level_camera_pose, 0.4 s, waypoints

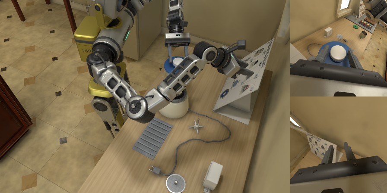R 366 603 625, 85 51 14, 16 0 -99, 34. L 140 704 793, 4 50 -87, -100 -1 -4, 59. Base. Camera 1047, -1 77 64, 100 1 0
R592651406585551514516500401034 L535676448504550413400499496059 B500500500

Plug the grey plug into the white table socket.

R591651406 L535676449503550413400499496070
